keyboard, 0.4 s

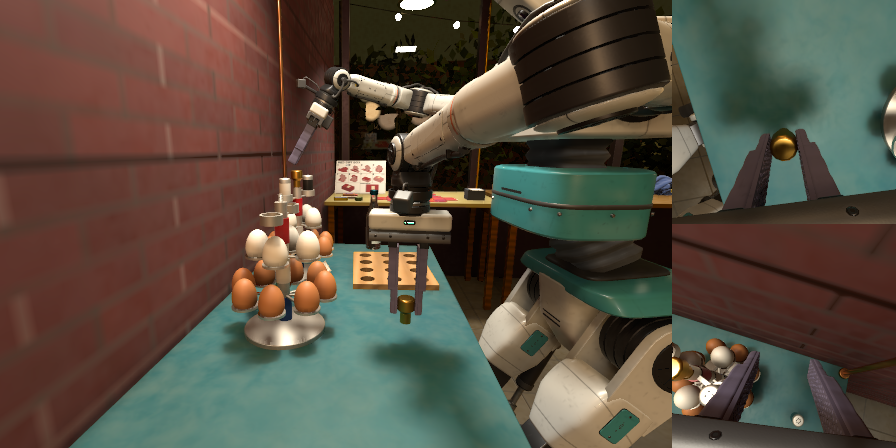R -124 26 1059, -50 87 -2, -4 -1 100, 59. L 120 265 565, 0 100 0, -98 0 18, 30. Base. Camera 339, 0 21 98, 100 1 0

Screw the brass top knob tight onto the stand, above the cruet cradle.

L> a42 r69 w36 q5 x30
